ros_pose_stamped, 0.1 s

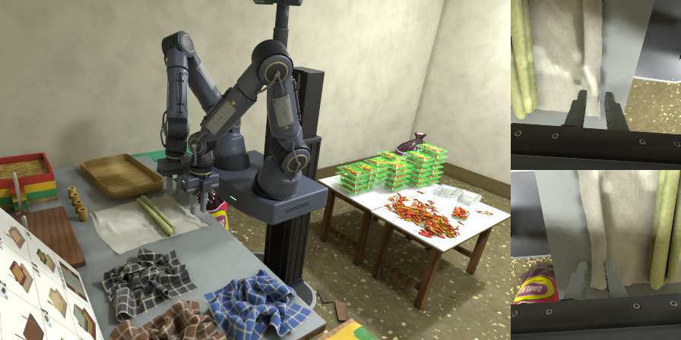R 367 -42 817, 5 0 -100, 100 3 5, 23. L 355 108 818, 5 0 -100, -100 -3 -5, 24. Base. Camera 836 997 1390, -57 -72 -39, -80 59 7
right_pose: {position: {x: 0.3669, y: -0.0422, z: 0.8169}, orientation: {x: 0.695, y: 0.719, z: 0.019, w: 0.019}}
right_gripper: {position: 0.0233}
left_pose: {position: {x: 0.3546, y: 0.1078, z: 0.8177}, orientation: {x: -0.718, y: 0.696, z: -0.018, w: 0.018}}
left_gripper: {position: 0.0244}
base: {forward: 0.0000, left: 0.0000, turn_left: 0.000}

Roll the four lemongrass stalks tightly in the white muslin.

right_pose: {position: {x: 0.3673, y: -0.0420, z: 0.8157}, orientation: {x: 0.695, y: 0.719, z: 0.019, w: 0.019}}
left_pose: {position: {x: 0.3549, y: 0.1073, z: 0.8165}, orientation: {x: -0.717, y: 0.696, z: -0.018, w: 0.018}}
base: {forward: 0.0001, left: 0.0000, turn_left: 0.000}
